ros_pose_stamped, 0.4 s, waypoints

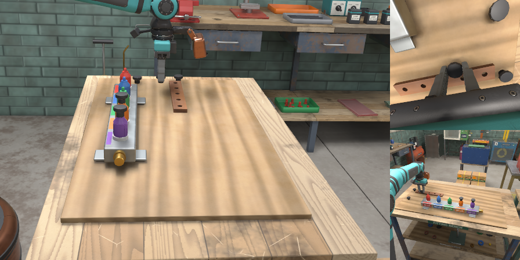R 756 180 67, 0 0 -100, -6 100 0, 28. Camera 789 -1309 525, 5 92 -40, 100 -4 5
pose: {position: {x: 0.7561, y: 0.1795, z: 0.0673}, orientation: {x: 0.030, y: -1.000, z: -0.001, w: 0.002}}
gripper: {position: 0.0279}

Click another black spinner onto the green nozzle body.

pose: {position: {x: 0.7089, y: 0.0266, z: 0.1377}, orientation: {x: 0.030, y: -1.000, z: -0.001, w: 0.001}}
gripper: {position: 0.0179}
